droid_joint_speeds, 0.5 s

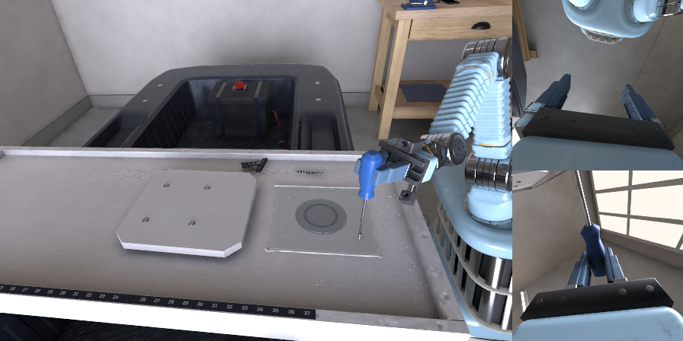R joints 37 -8 1 112 13 -41 -28, 449 -642 951, 63 -75 20, 76 65 1, 28. L joints -69 22 -19 59 -6 116 49, 311 -32 961, 0 0 -100, 0 100 0, 94. Torso joints 240. Camera 925 -758 1298, -80 -14 -59, -13 99 -7

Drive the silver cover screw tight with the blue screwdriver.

[-0.20, 0.04, -0.65, -0.20, -2.01, -0.07, 1.88, 1.00, 0.00, 0.00, 0.00, 0.00, 0.00, 0.00, 0.00, 0.00, 0.000]
